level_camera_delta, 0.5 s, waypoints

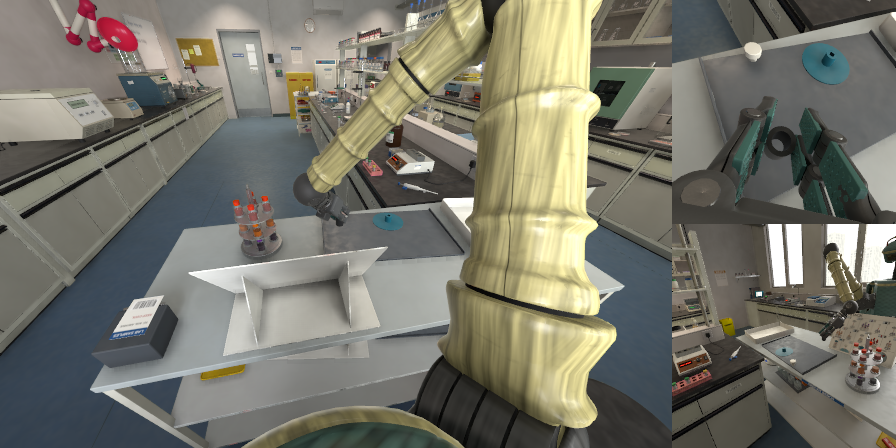R 15 433 658, 36 72 60, 86 -1 -51, 27. Base. Head -37 36. Camera 607, 0 59 81, 100 0 0

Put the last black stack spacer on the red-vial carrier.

R338398516500496500490 B500500500
